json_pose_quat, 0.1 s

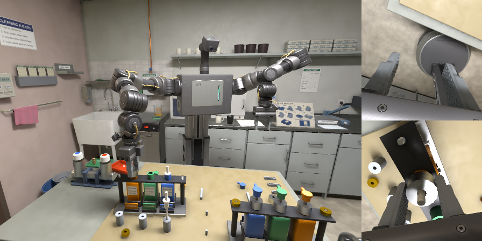R 579 -468 173, 0 0 -100, -90 43 0, 37. L 398 236 262, 0 0 -100, -18 -98 0, 60. Base. Camera 1252 -407 553, -95 19 -25, 20 98 0
{"right": {"position": [0.579, -0.468, 0.173], "rotation": [0.001, 0.533, -0.846, 0.001], "gripper": 0.037}, "left": {"position": [0.398, 0.236, 0.262], "rotation": [0.001, 0.996, -0.092, 0.000], "gripper": 0.060}, "base": [0.000, 0.000, 0.000]}

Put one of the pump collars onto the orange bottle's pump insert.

{"right": {"position": [0.579, -0.469, 0.171], "rotation": [-0.003, 0.324, -0.946, 0.003], "gripper": 0.001}}
